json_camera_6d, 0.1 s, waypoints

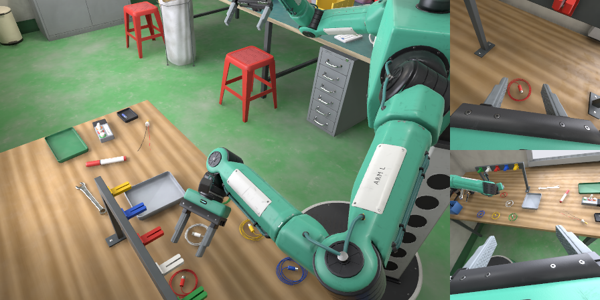R 60 -409 1050, -40 91 -13, -83 -30 46, 110. L -87 224 771, -42 90 -13, -84 -34 41, 62. Camera 785, -1 -75 -66
{"right": {"position": [0.060, -0.409, 1.050], "rotation": [-0.377, -0.293, -0.879, -0.835, -0.303, 0.460], "gripper": 0.110}, "left": {"position": [-0.087, 0.224, 0.771], "rotation": [-0.328, -0.283, -0.901, -0.844, -0.340, 0.414], "gripper": 0.062}}

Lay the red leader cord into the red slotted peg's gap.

{"right": {"position": [0.060, -0.409, 1.050], "rotation": [-0.376, -0.294, -0.879, -0.835, -0.303, 0.459], "gripper": 0.110}, "left": {"position": [-0.093, 0.255, 0.787], "rotation": [-0.243, -0.245, -0.939, -0.921, -0.245, 0.303], "gripper": 0.062}}
